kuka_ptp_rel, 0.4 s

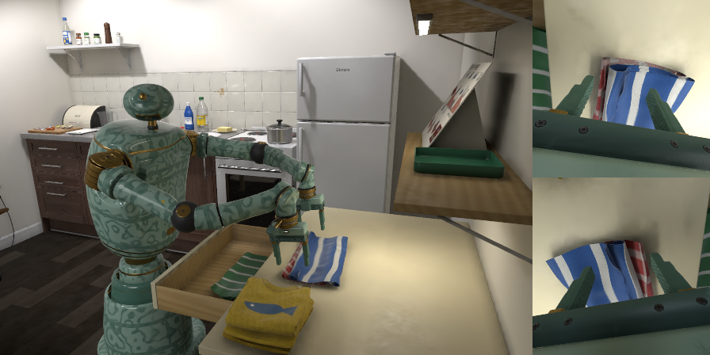R joints 79 6 -47 53 82 -119 -18, 679 -118 819, 13 0 -99, -99 0 -13, 80. L joints 96 22 -88 63 107 -96 -19, 668 163 818, 14 1 -99, 99 0 14, 75. Torso joints 215. Base. Camera 992 -1148 1392, -34 90 -27, 94 35 -2

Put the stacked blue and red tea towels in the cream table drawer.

R: PTP_REL {A1 0.27, A2 -2.26, A3 -0.53, A4 -7.13, A5 -2.36, A6 4.50, A7 -4.88}
R: GRIP(82.7)
L: PTP_REL {A1 -2.26, A2 -2.53, A3 0.19, A4 -5.13, A5 -0.52, A6 0.94, A7 -2.96}
